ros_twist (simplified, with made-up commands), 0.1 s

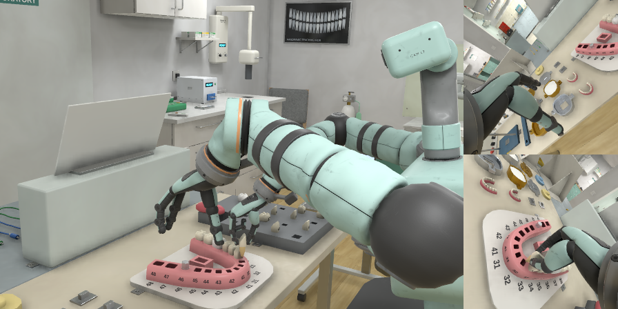R 458 12 99, 0 0 -100, 80 60 0, 5, tips 13 27 104, 13 52 105, 6 37 53. L 348 371 267, 0 0 -100, -100 0 0, 81, tips 13 10 103, 18 -89 104, 3 -90 105. Base. Camera -63 947 556, 50 -84 -23, -86 -52 2

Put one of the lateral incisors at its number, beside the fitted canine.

right_twist: {linear: {x: 0.004, y: -0.005, z: -0.073}, angular: {x: 0.00, y: 0.00, z: 0.00}}
right_gripper: {position: 0.000}
right_thumb: {thumb_x: 0.000, thumb_y: 0.000, thumb_z: 0.000}
right_index: {index_x: 0.000, index_y: 0.000, index_z: 0.000}
right_middle: {middle_x: 0.000, middle_y: 0.000, middle_z: 0.000}
left_twist: {linear: {x: 0.000, y: 0.000, z: 0.000}, angular: {x: 0.00, y: 0.00, z: 0.00}}
left_gripper: {position: 0.081}
left_thumb: {thumb_x: 0.000, thumb_y: 0.000, thumb_z: 0.000}
left_index: {index_x: 0.000, index_y: 0.000, index_z: 0.000}
left_middle: {middle_x: 0.000, middle_y: 0.000, middle_z: 0.000}
cmd_vel: {linear: {x: 0.000, y: 0.000}, angular: {z: 0.00}}
